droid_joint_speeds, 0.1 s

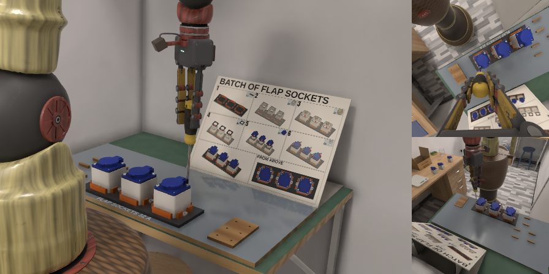R joints -13 7 30 93 0 50 39, 558 120 251, 0 0 -100, 44 90 0, 31. Torso joints 280. Camera -309 -507 559, 79 53 -31, 57 -82 5

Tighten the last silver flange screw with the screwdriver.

[0.02, 0.00, 0.00, 0.00, 0.06, 0.00, 1.94, 0.84, 0.000]
